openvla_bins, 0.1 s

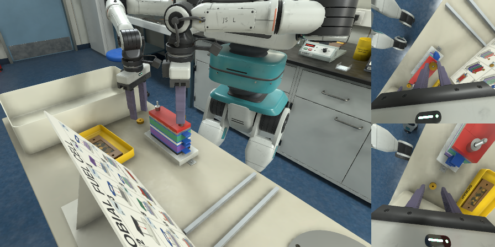R -172 -43 861, -1 83 56, -42 51 -75, 54. L -14 -21 663, -1 83 56, -2 56 -83, 26. Base. Camera 499, 1 -83 -56

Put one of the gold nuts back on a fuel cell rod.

128 128 128 128 128 128 108 128 128 128 129 163 153 25 128 128 128
